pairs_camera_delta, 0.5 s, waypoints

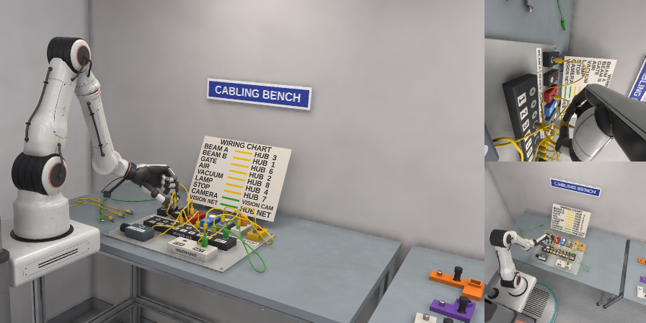R -242 152 1748, 77 62 -16, 34 -19 92, 0, tips 25 51 154, 27 80 156, 9 64 89, -14 62 79, -31 59 72. Base. Camera 671, 6 -97 -22

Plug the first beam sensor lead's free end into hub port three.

position x=-2 y=+35 z=+8 grip=+1 thumb thumb_x=+1 thumb_y=+12 thumb_z=-6 index index_x=+1 index_y=-12 index_z=-6 middle middle_x=+0 middle_y=+0 middle_z=-1 ring ring_x=+0 ring_y=+1 ring_z=-1 little little_x=+0 little_y=+1 little_z=-1 | base forward=+0 left=+0 turn_left=+0.0
